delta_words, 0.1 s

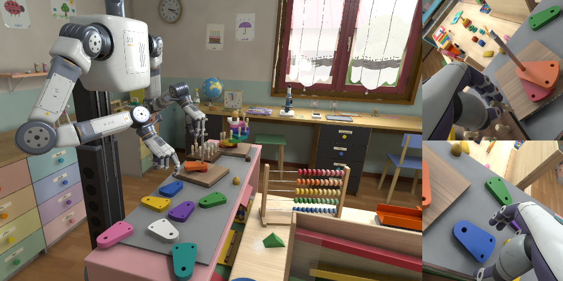R -168 425 907, -4 100 7, 91 6 -42, 73, tips 15 2 125, 24 91 125, 6 91 125, -10 40 66, -22 40 59. L -68 358 1147, 3 100 -2, -80 3 60, 4, tips 15 -37 124, 23 -56 126, 7 -57 126, -10 -41 57, -22 -41 52. Base. Camera 1322, 0 32 95, 100 -1 0

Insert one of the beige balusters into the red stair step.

R left 4 down 8 near 30 tipnear 2 cw 27 tipleft 5 open 1t500500500i500500501m500500500r500500500l500500500 L left 6 down 24 near 38 ccw 16 tipright 1 close 4t500489496i499505498m499505498r500500500l500500500 B500500500
